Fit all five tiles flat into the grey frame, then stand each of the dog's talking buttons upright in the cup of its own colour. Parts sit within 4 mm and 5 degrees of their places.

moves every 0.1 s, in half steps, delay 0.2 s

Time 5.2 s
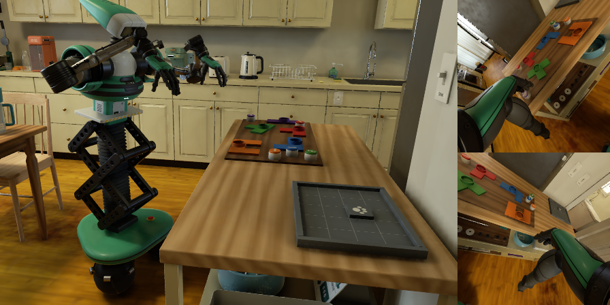C518 R439554591500600500588500453096t515488623i521606624m504606625r487607622l472604602e356538553 L480559685499600500412499548096t515512623i521394624m504394625r488393622l472396602e449555769

hold
R500504500e503510500 L500504500
R500518500e511534500 L500516500e504518498
R503534500501500501500e520558499 L501532499e507534496
R504546498e523572496 L504546498501500501500e507546498
R503552497e520574496 L504554498e504546504
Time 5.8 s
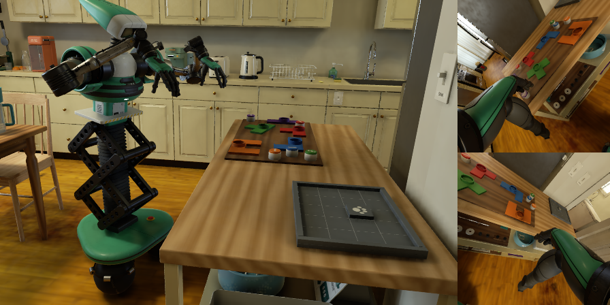C518 R439557591500600500588500453096t515488623i521606624m504606625r487607622l472604602e356541553 L480561685499600500412499548096t515512623i521394624m504394625r488393622l472396602e449556769

R500554500e521574495 L500554500e506548503
R500548500e524570495 L499548501e508550500
R500546500e524568495 L500546500e510550498
R500546500500500503500e524566495 L500546500e510548498
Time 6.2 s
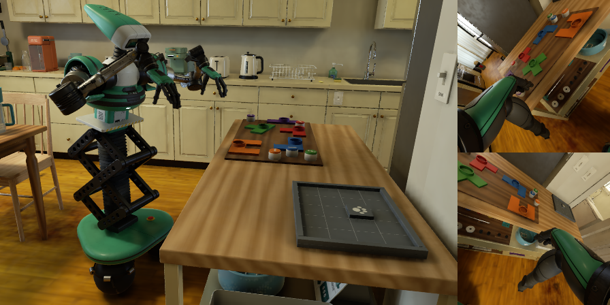C518 R440569591500600501588501453096t515488623i521606624m504606625r487607622l472604602e362560552 L480574684499600501413499548096t515512623i521394624m504394625r488393622l472396602e451568769

R500544500e524562495 L500542500e510544498
R500538500e524560495 L499540501500500503500e510542498
R499540501e524562495 L499540501e510542498
R499538501e524560495 L500536500500500500500e511542500
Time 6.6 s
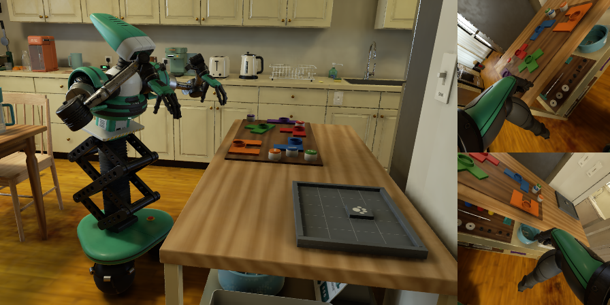C518 R440578591498600501588502453096t515488623i521606624m504606625r487607622l472604602e365571551 L481582684499600501412499548096t515512623i521394624m504394625r488393622l472396602e452576769

R499536501e525558493 L500536500e511542500
R499534501499500499500e524552492 L499534501e510540501
R497530500e521542489 L497530503e511538500
R496514502e521528489 L496516502499500499500e514530497
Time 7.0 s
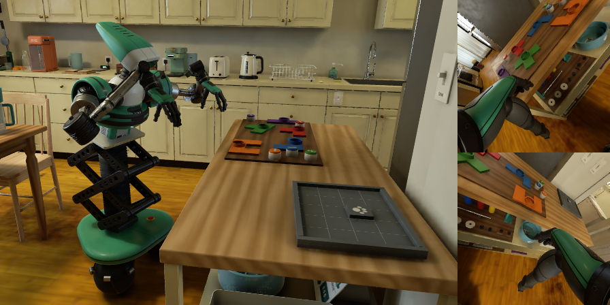C518 R440586591499600501588502453096t515488623i521606624m504606625r487607622l472604602e370583550 L480590684499600501412498548096t515512623i521394624m504394625r488393622l472396602e454585769

R496502502500500500500e512510492 L496502502e507510501
R499496501
hold
R499502501500500500500
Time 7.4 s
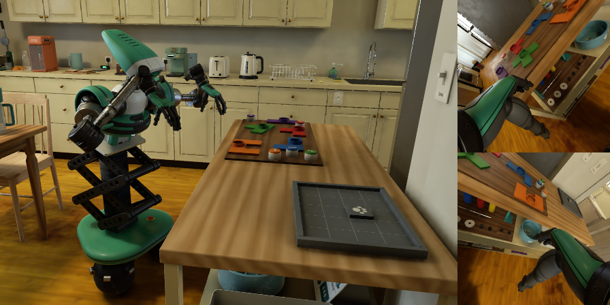C518 R439588591500600500588500453096t515488623i521606624m504606625r487607622l472604602e375589548 L480593685500600500412499548096t515512623i521394624m504394625r488393622l472396602e457590769

hold
hold
Rr500498500
Ri501500500m501500500r500475500l501490505
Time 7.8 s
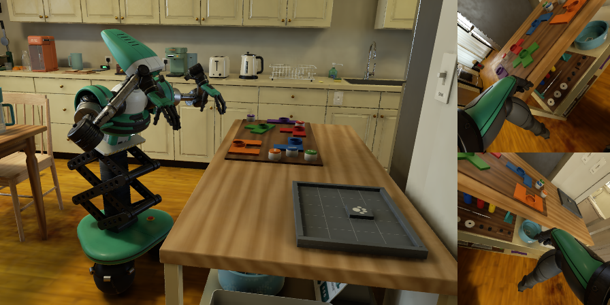C518 R439589591500600500588500453096t515488623i521606624m504606625r487607622l472604602e374589548 L480593685499600500412499548096t515512623i521394624m504394625r488393622l472396602e457590769

Ri502500500m502500500r501445484l504460505
Ri502500500r502441459l507438483
Rr502462446l506448457
Rr501488462l503476456
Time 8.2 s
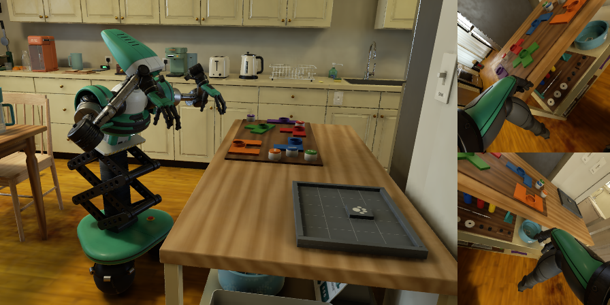C518 R439589591500600500588500453096t515488623i522605624m505606625r488564614l474577610e374589548 L480593685499600500412499548096t515512623i521394624m504394625r488393622l472396602e457590769

Rr501499484l500498474 L500500500
Rl500500493
Rr500500499l501500498
Rr500500499l501500498 B503496505
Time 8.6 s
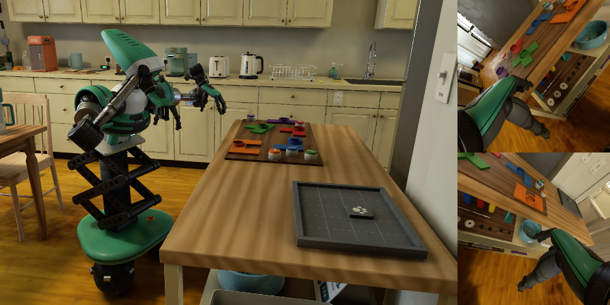C518 R439589591500600500588500453096t515488623i523606624m506606625r490540567l478539562e374589548 L480593685499600500412499548096t515512623i521394624m504394625r488393622l472396602e457590769

B507490513
B513483523
B518477531
B523471539
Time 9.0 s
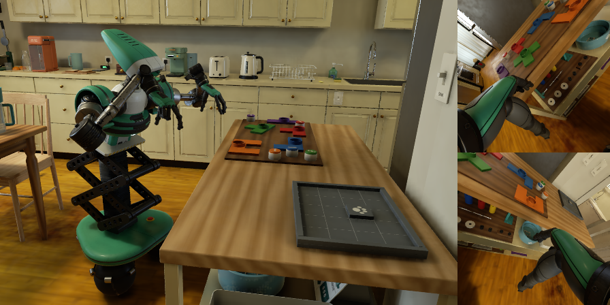C518 R443588590500600500590500456096t515488623i523606624m506606625r490540566l479539560e380589544 L480593685499600500411499545096t515512623i521394624m504394625r488393622l472396602e454590768

B527466547
B532461554
B535457560
B539453565
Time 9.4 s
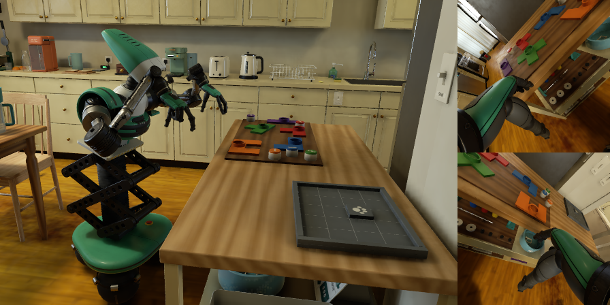C518 R457588585500600500595500468096t515488623i523606624m506606625r490540566l479539560e401589531 L482593684499600500406499533096t515512623i521394624m504394625r488393622l472396602e445590762

B541450570
B543449573
B544448574
B545447574
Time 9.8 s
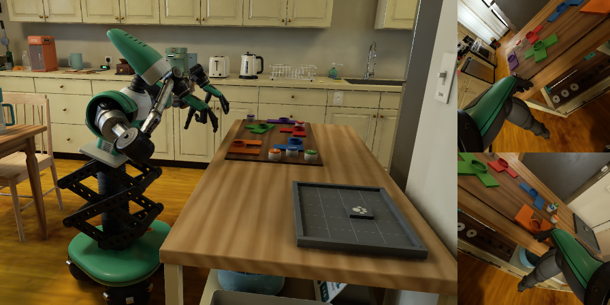C518 R477589581500600500599500485096t515488623i523606624m506606625r490540566l479539560e426589520 L485593682499600500401499516096t515512623i521394624m504394625r488393622l472396602e436590755

B544447573
B543449571
B541451569
B538454565
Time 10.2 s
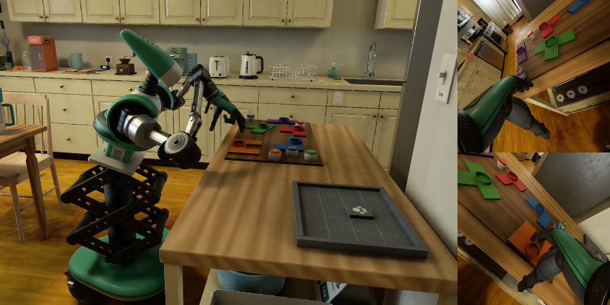C518 R503589581500600500600500507096t515488623i523606624m506606625r490540566l479539560e466589511 L488593681499600500400499495096t515512623i521394624m504394625r488393622l472396602e425590742

B535458559
B531462553
B527466546
B522472538
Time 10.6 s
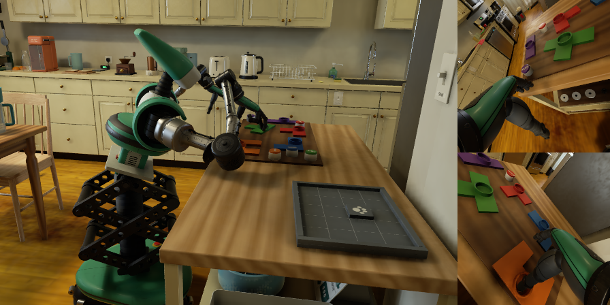C518 R524589586500600500597500525096t515488623i523606624m506606625r490540566l479539560e502589510 L491593682499600500403499476096t515512623i521394624m504394625r488393622l472396602e418590730

B517478530
B511484521
B506491512
hold
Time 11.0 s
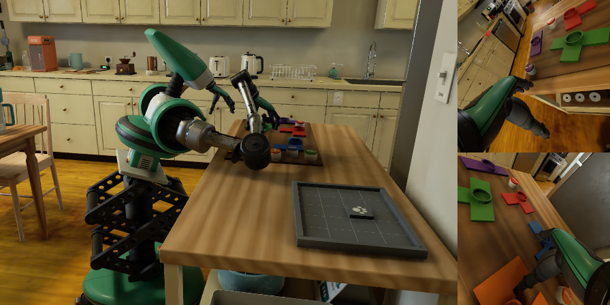C518 R537589590499600500594501535096t515488623i523606624m506606625r490540566l479539560e526589513 L493593682499600500406499466096t515512623i521394624m504394625r488393622l472396602e414590720

hold
hold
hold
hold
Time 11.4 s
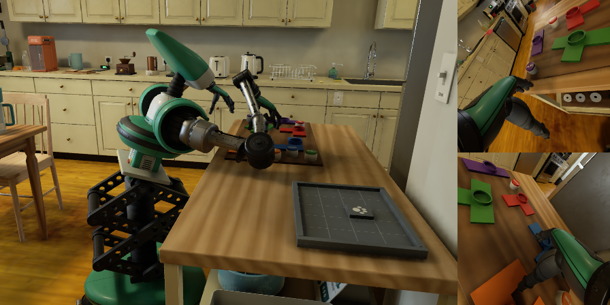C518 R537589591500600500593500536096t515488623i523606624m506606625r490540566l479539560e527589513 L493593683499600500406499465096t515512623i521394624m504394625r488393622l472396602e414590719

R513500498500496500500t500505501i500492501m500495500e495492485 L500486500e499482501
R530498498500490500500t500510501i500486501m500489500e488482469 L499468501e504472504
R549498494500484500500t500511501i501487501m500488500e480476457 L499446501e528476505
R566500493500480500500t500506500i501496500m500489500e479484461 L500430503e548478507
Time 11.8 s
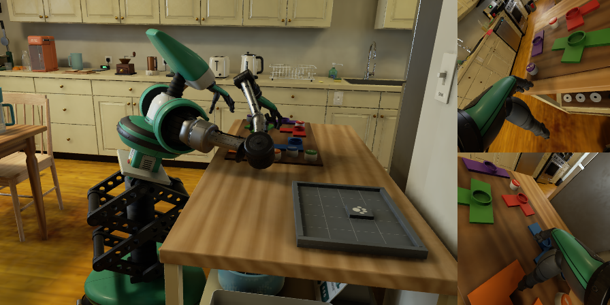C518 R540589590500600500592501539091t515493624i523597626m506601625r490540566l479539560e526587510 L493590683499600500406499465096t515512623i521394624m504394625r488393622l472396602e414587720

R582502491501474499500t500505500i500498500m500495500 L500412508500498500500e555468505
R592502492503472500500t500505501i500498500m500499500l500500499 L499400518500496500500e550452502
R590504491503472500500t500516501i499491500m500494500r500500498l500500498 L497400535500492500500e530446500
R579504491501474499500t500504500i500499500m500498500r500500499l500500499 L495410555500488500500e501444499
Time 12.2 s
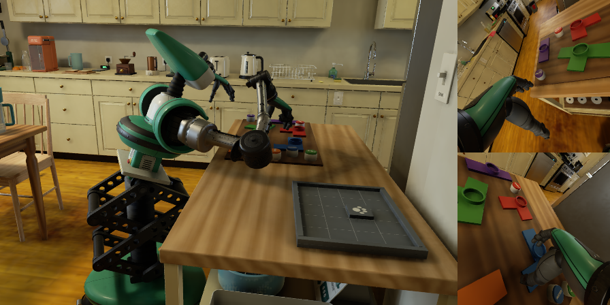C518 R554589589500600499585501552076t515500624i524591626m506591625r490540566l479539560e523585505 L493576684499600499407499464096t515512623i521394624m504394625r488393622l472396602e422583721

R559508495501480499500t500511499i500496500m500493499r500500498l500501498 L494440579500482500500e467458500
R541512497501488499500t500493499i500504500m501502500r500500501l500500501 L494472601501478499500e456480497
R520514499 L496492611501476499500e456502500
R506508500500498497500 L496498611501476499500
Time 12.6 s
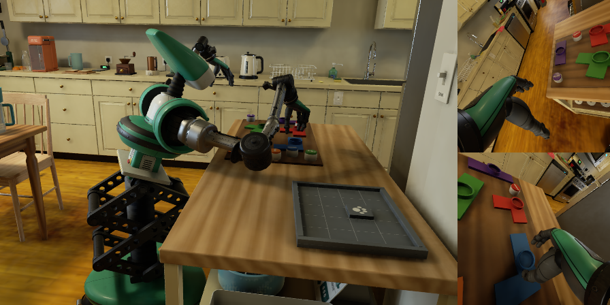C518 R569590588499600500575500566060t515511625i524587626m506586625r490540564l479539558e523587506 L492560698499600499411499454096t515512623i521394624m504394625r488393622l472396602e423572720

R500504500 L494500609501476499500
R500500500500500500500 L496500611503476500500
L496500611503476500500
L495500608501476499500
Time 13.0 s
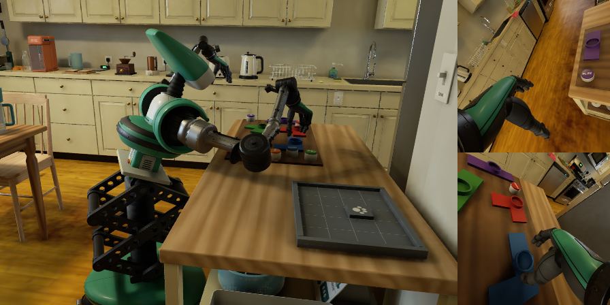C518 R570592588500600500574500567072t515503624i523590626m507590625r490540566l479539560e523588505 L491560721499600499420499440096t515512623i521394624m504394625r488393622l472396602e416572720

L495500596501478499500
L497500582503482500500
L499500562503486500500
L500500544503490500500
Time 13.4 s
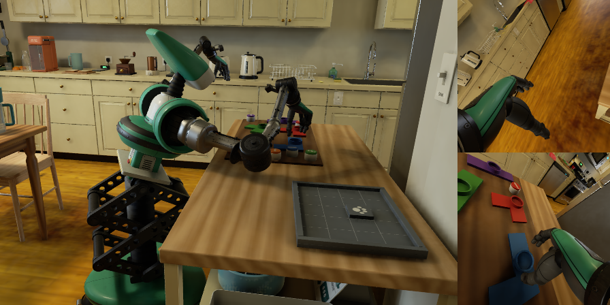C518 R570592588500600500575500567072t515503624i523590626m507590625r490540566l479539560e523588505 L490560742500600499431499428096t515512623i521394624m504394625r488393622l472396602e416573720

L498500523
L499500507
hold
hold
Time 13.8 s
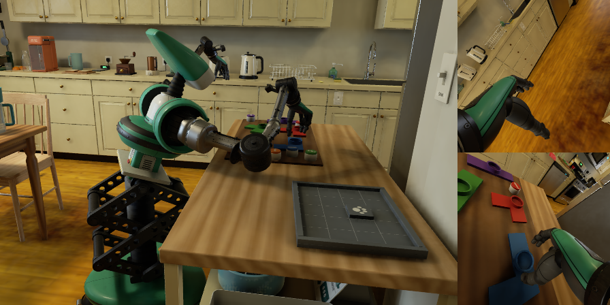C518 R570592588500600500575500567072t515503624i523590626m507590625r490540566l479539560e523588505 L490560750499600500435499424096t515512623i521394624m504394625r488393622l472396602e418573720

R500514497
R498528496499500499500
R498534496
R500530497
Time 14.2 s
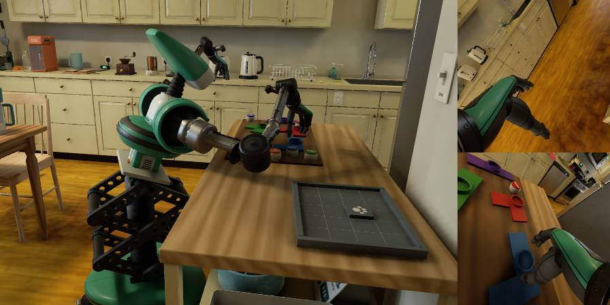C518 R570594587500600500575500567072t515503624i523590626m507590625r490540566l479539560e523588505 L490560750499600500435500424096t515512623i521394624m504394625r488393622l472396602e418573720

R500522500 L500498500
R500512500
hold
hold
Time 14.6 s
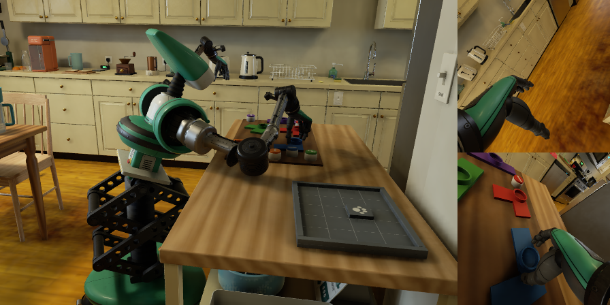C518 R570600587501600500574500567072t515503624i523590626m507590625r490540566l479539560e521591503 L490560750499600500435500424096t515512623i521394624m504394625r488393622l472396602e418573720

R500500500
hold
Rt500504500i500499500m500497500
Rt500510500i500493500m500492500
R499500499501500499500t500513500i500489500m500488500
Rt500512500i500489500m500488500
R500500500t500511500i500489500m500488500
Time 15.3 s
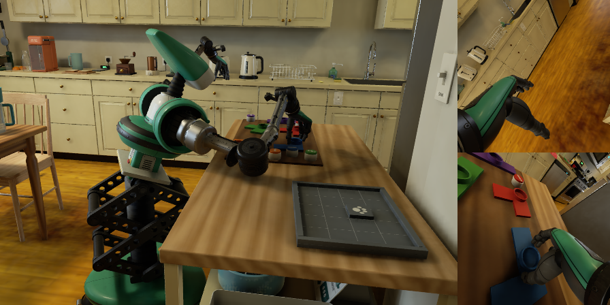C518 R570600587501600500574500567061t515509624i523586626m507585625r490540566l479539560e521591502 L490560750499600500435500424096t515512623i521394624m504394625r488393622l472396602e418573720

Rt500497500i500491500m499500500
Rt500506499i500498499m499497498l500500499
Rt501516498i499496499m500495498r500500497l501500497
Rt502524496i499494498m500491497
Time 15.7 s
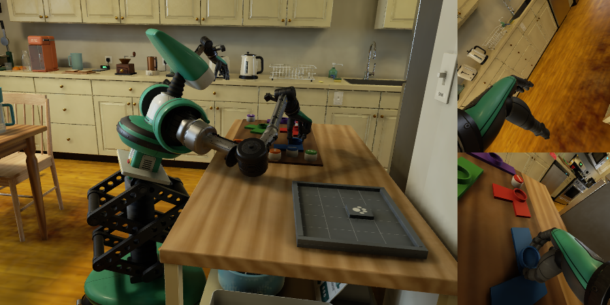C518 R570600587501600500575499567050t515512625i524576626m506577626r490540566l479539560e521591502 L490560750500600500435500424096t515512623i521394624m504394625r488393622l472396602e418573720

R499498499t502520497m500491498r500500497l501501497
R499488499t501521496i499489498m500489497r500500497l501501497
R499474499
R499452499m500489498r500500497l500500498
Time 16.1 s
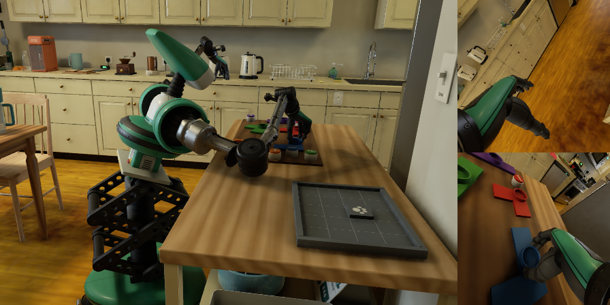C518 R570600587501600500575499567047t515516624i524578625m506577625r490540563l479539557e521591502 L490560750499600500435500424096t515512623i521394624m504394625r488393622l472396602e418573720

R500438489500502500500r500500497l500500498
R498446452500512500500
R498468411500524500500r500501498l500501498
R496486387500530500500
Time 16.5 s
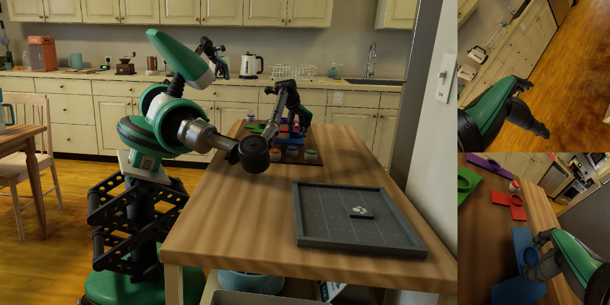C518 R570592586501600500575499566047t515516624i524578625m506577625r490540559l479540554e522588504 L490560750499600500435500424096t515512623i521394624m504394625r488393622l472396602e418573720

R496494384500530500500e428476419
R496498384499530501500i499490499r499501499l500501499e419468422
R497498385500530503500e414462431
R497498385501530501500
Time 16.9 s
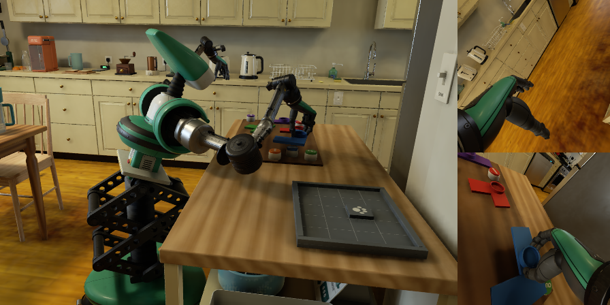C518 R570588562502600500588498548047t515516624i524578625m506577625r490541558l479541552e507582487 L490560750500600500435500424096t515512623i521394624m504394625r488393622l472396602e418573720

R497498385500530500500t502521496r500501499
R496498384499530501500
R496498387499530501500
R497498385500530500500
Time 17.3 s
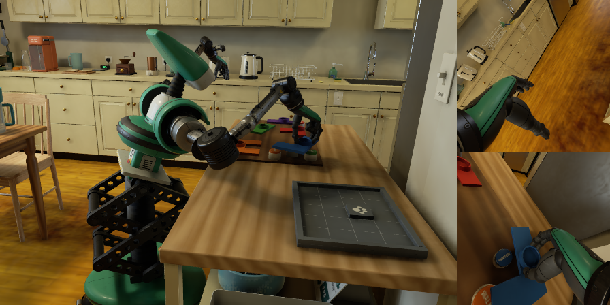C518 R569588541501600500595499531047t515516624i524578625m506577625r490542557l478542551e492575477 L490560750500600500435500424096t515512623i521394624m504394625r488393622l472396602e418573720

R497500385500530500500
R496500384500530500500
R496500387500530500500
R496498387499530499500
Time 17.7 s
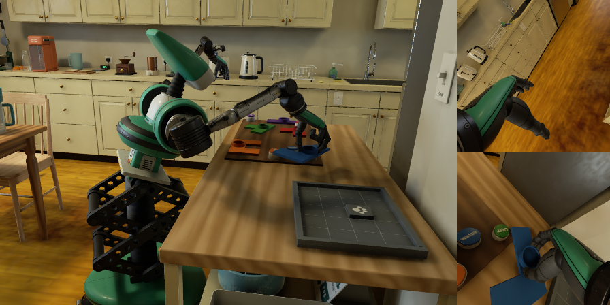C518 R569588514501600500600499506047t516516624i524578625m506577625r490542556l478542551e471565473 L490560750500600500435500424096t515512623i521394624m504394625r488393622l472396602e418573720

R497498385499530499500
R497498385499530501500e476496499
R497500385499530501500e484500499
R496500387500530500500
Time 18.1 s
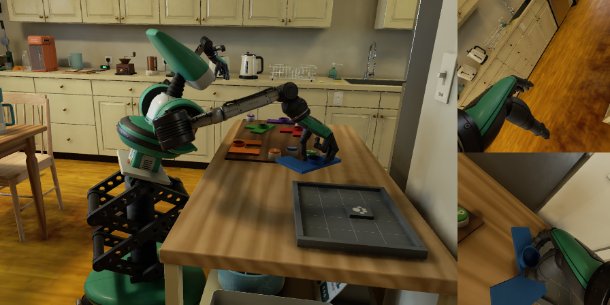C518 R568588490501600500599499485047t516516624i524578625m506577625r490542556l478542551e463562473 L490560750500600500435500424096t515512623i521394624m504394625r488393622l472396602e418573720

R496500387500530500500
R496500387500530500500
R497500385497530500500
R499498387497530500500
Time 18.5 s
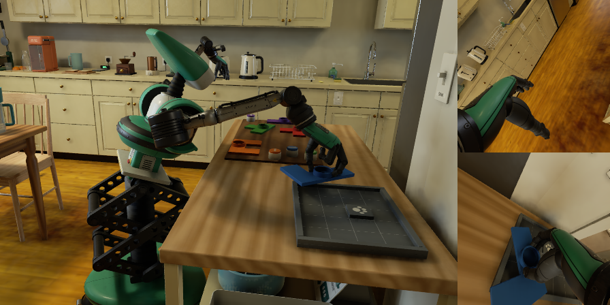C518 R567588466501600501593500463047t516516624i524578625m506577625r490542556l478542551e462561473 L490560750500600500435500424096t515512623i521394624m504394625r488393622l472396602e418573720

R499498387500530500500
R497500388500530500500
R497500388499530499500
R497502391497528500500
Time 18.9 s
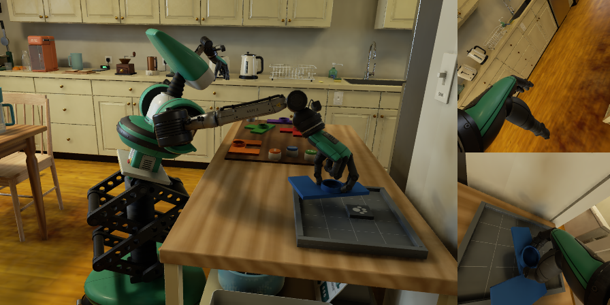C518 R567588441501600501583500444047t516516624i524578625m506577625r490542556l478542551e467561473 L490560750500600500435500424096t515512623i521394624m504394625r488393622l472396602e418573720

R499508401499526499500
R499522425499520499500
R500528450497514500500
R501524476
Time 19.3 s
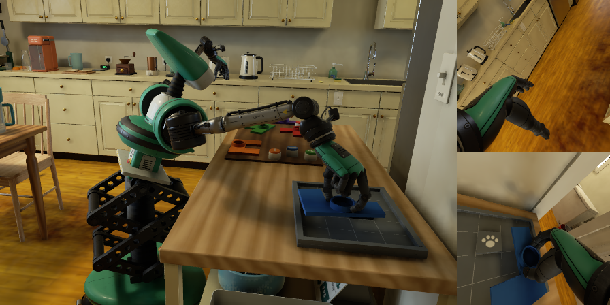C518 R566588422501600500572499430047t516516624i524578625m506577625r490542556l478542551e474563473 L490560750500600500435500424096t515512623i521394624m504394625r488393622l472396602e418573720

R501518493500502500500
R500510500
hold
hold
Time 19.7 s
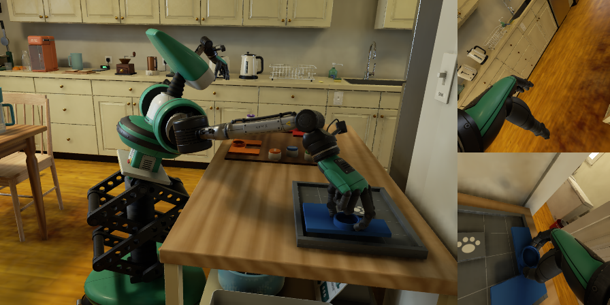C518 R566594415501600500567499426047t516516624i524578625m506577625r490542556l478542551e477565474 L490560750499600500435500424096t515512623i521394624m504394625r488393622l472396602e418573720

R500498500
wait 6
R500498500
hold
hold
R497498503494502503500
R496498504492502506500
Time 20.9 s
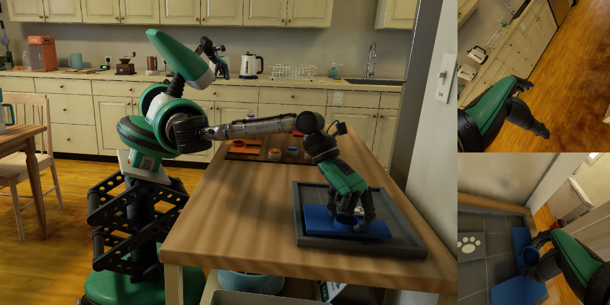C518 R566594415501600500567499426047t516516624i524578625m506577625r490542556l478542551e477565474 L490560750499600500435500424096t515512623i521394624m504394625r488393622l472396602e418573720

R496500504493500504500
R499504501
R500512500
R499518499
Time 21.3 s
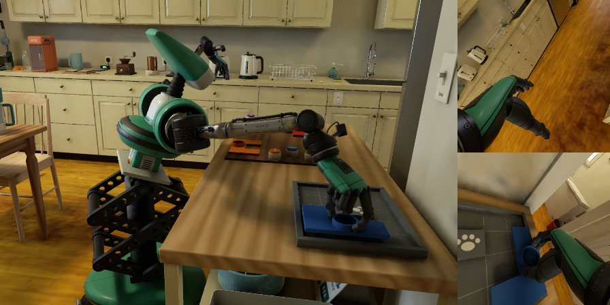C518 R566594415498600495567498426047t516516624i524578625m506577625r490542556l478542551e476564474 L490560750499600500435500424096t515512623i521394624m504394625r488393622l472396602e418573720

R499516499
R500510500
R499506501
R499506501
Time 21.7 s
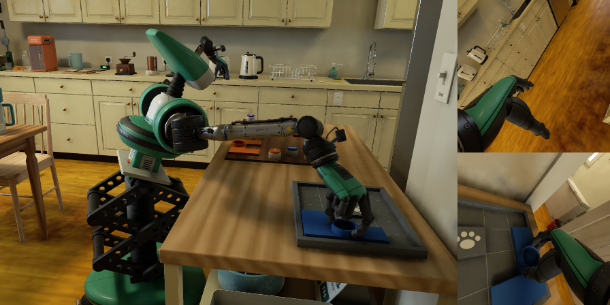C518 R566598415498600495567498426047t516516624i524578625m506577625r490542556l478542551e476564473 L490560750499600500435500424096t515512623i521394624m504394625r488393622l472396602e418573720

R500504500
hold
hold
hold
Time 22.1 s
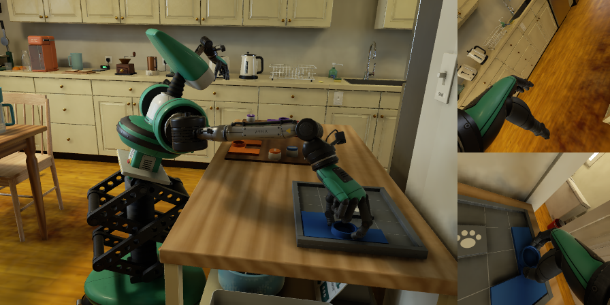C518 R566599415498600496567498426047t516516624i524578625m506577625r490542556l478542551e475564473 L490560750500600500435500424096t515512623i521394624m504394625r488393622l472396602e418573720

Rt500511499i499495500m500494499
Rt500499500i500499500m500499500
R499496499i500501500m500501500
R499494499t500499500i500502500m500502500
R500490500t500499500i500503500m500503500
R499482501t500498500i500503500m500503500
R497470503t500493500i500508500m500508500r500500503l500500502
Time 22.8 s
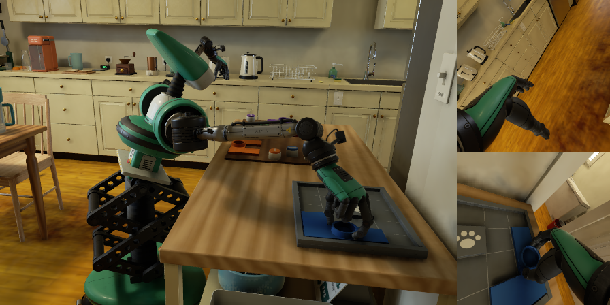C518 R566598415498600496567498426051t516513624i524580626m506579626r490542556l478542551e475565473 L490560750499600500435500424096t515512623i521394624m504394625r488393622l472396602e418573720

R497458509t500490500i500509500m500510500r500499504l500499503
R497460535500496500500r500497505l501498506
R494470568500492500500r500499505
R491482592500490500500t500499500r500500504l500500503
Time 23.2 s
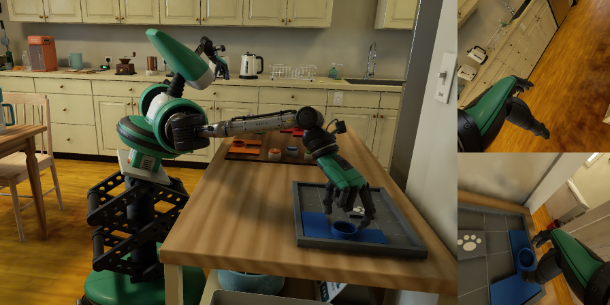C518 R565591418498600496568498426070t515504625i524589626m506589626r490541560l478540554e475563474 L490560750499600500435500424096t515512623i521394624m504394625r488393622l472396602e418573720

R488492604501488499500r500501503l500500502
R488500609503488500500r500500502l500500502
R487502611503488500500r500500502
R489500612501488501500
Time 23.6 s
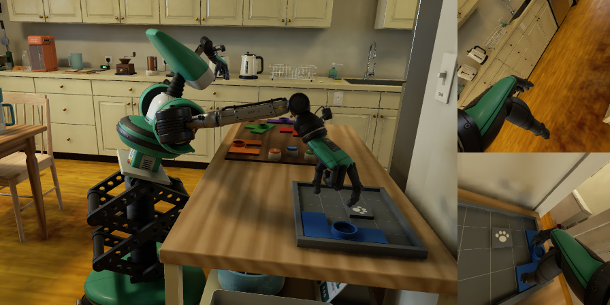C518 R563589439500600495573497432072t515503624i524590626m506590626r490541565l478540558e463559474 L490560750499600500435500424096t515512623i521394624m504394625r488393622l472396602e418573720

R489498612501488501500r500500501l500499501
R490498611503488500500
R490500611503488500500
R490500611503488500500e496504499
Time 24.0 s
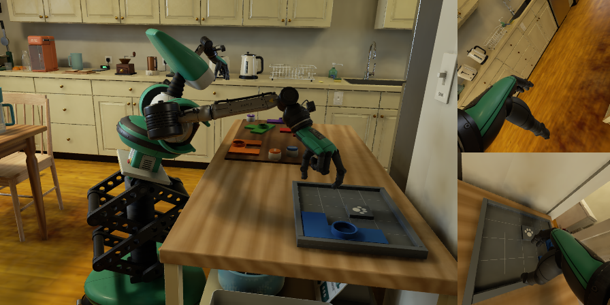C518 R561589462500600495579497438072t515503624i524590626m506590626r490540566l478539560e457556474 L490560750499600500435500424096t515512623i521394624m504394625r488393622l472396602e418573720

R489500612501486501500
R489498612501486501500
R489500612501488501500
R490500611503488500500
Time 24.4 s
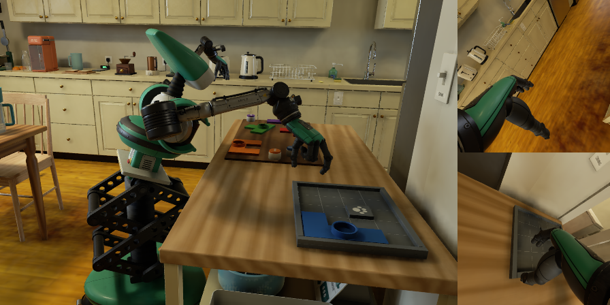C518 R559589483500600495583497445072t515503624i524590626m506590626r490540566l478539560e457557474 L490560750499600500435500424096t515512623i521394624m504394625r488393622l472396602e418573720

R490500611503488500500
R490500611503488500500
R490500611501488501500
R490500611501486501500e581532501
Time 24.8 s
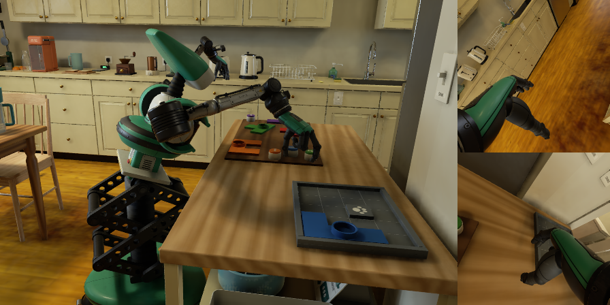C518 R557589506501600496588497452072t515503624i524590626m506590626r490540566l478539560e462557474 L490560750499600500435500424096t515512623i521394624m504394625r488393622l472396602e418573720

R491500609501488501500
R492500594501490501500
R493500575501490501500
R494502565503492500500e605594537
